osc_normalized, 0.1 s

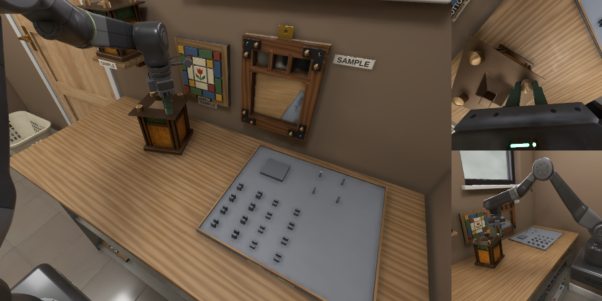R 668 180 193, 0 0 -100, -57 -82 0, 24. Base. Camera 187 -341 596, 64 40 -66, 51 -86 -3

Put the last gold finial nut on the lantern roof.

[0.000, 0.000, 0.000, 0.009, 0.003, -0.352, 1.00, 0.000, 0.000, 0.000]
